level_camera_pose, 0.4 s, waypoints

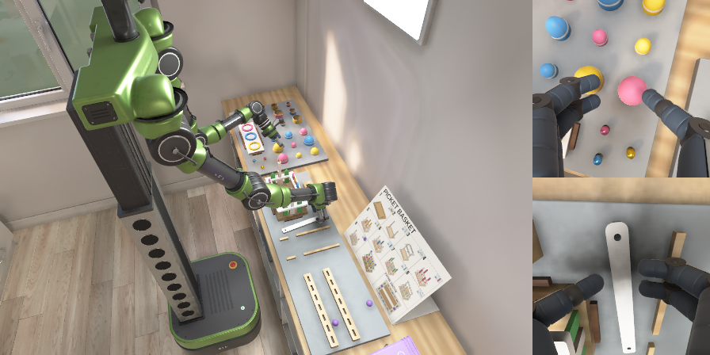R 147 1267 984, 1 100 -2, 37 -2 -93, 32, tips 0 -25 130, 12 23 130, -12 24 130. L -8 1166 1395, 39 87 29, 40 12 -91, 43, tips 0 31 145, 12 -30 146, -12 -29 146. Base. Camera 2070, -5 71 70, 100 7 0
R537817496501600498537498407032t500500500i500500500m500500500 L498791599539587529540512409043t500500500i500500500m500500500 B500500500

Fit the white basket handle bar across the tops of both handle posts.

R536820496501600498537497407031 L498791599539587529540512409044
